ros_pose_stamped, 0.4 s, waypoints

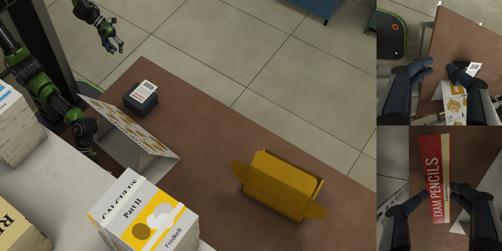R 634 -355 72, 0 1 -100, -30 96 1, 38, tips 0 -28 144, 12 28 146, -12 27 146. L 352 150 149, 34 0 -94, 93 17 34, 24, tips 0 21 145, 12 -20 147, -12 -20 146. Base. Camera 1484 -733 1730, -33 40 -85, 80 60 -3
right_pose: {position: {x: 0.6339, y: -0.3549, z: 0.0718}, orientation: {x: -0.149, y: 0.989, z: 0.005, w: 0.000}}
right_gripper: {position: 0.0384}
right_thumb: {thumb_x: 0.0000, thumb_y: -0.0282, thumb_z: 0.1442}
right_index: {index_x: 0.0115, index_y: 0.0276, index_z: 0.1460}
right_middle: {middle_x: -0.0115, middle_y: 0.0271, middle_z: 0.1460}
left_pose: {position: {x: 0.3522, y: 0.1504, z: 0.1492}, orientation: {x: 0.634, y: 0.754, z: 0.111, w: 0.134}}
left_gripper: {position: 0.0237}
left_thumb: {thumb_x: 0.0000, thumb_y: 0.0211, thumb_z: 0.1453}
left_index: {index_x: 0.0115, index_y: -0.0198, index_z: 0.1467}
left_middle: {middle_x: -0.0115, middle_y: -0.0197, middle_z: 0.1464}
base: {forward: 0.0000, left: 0.0000, turn_left: 0.000}

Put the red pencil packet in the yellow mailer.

right_pose: {position: {x: 0.6192, y: -0.3134, z: 0.2367}, orientation: {x: -0.152, y: 0.988, z: 0.003, w: 0.002}}
right_gripper: {position: 0.0236}
right_thumb: {thumb_x: 0.0000, thumb_y: -0.0060, thumb_z: 0.1366}
right_index: {index_x: 0.0115, index_y: 0.0096, index_z: 0.1411}
right_middle: {middle_x: -0.0115, middle_y: 0.0092, middle_z: 0.1411}
left_pose: {position: {x: 0.3521, y: 0.1505, z: 0.1492}, orientation: {x: 0.633, y: 0.754, z: 0.110, w: 0.135}}
left_gripper: {position: 0.0238}
left_thumb: {thumb_x: 0.0000, thumb_y: 0.0207, thumb_z: 0.1454}
left_index: {index_x: 0.0115, index_y: -0.0196, index_z: 0.1468}
left_middle: {middle_x: -0.0115, middle_y: -0.0201, middle_z: 0.1465}
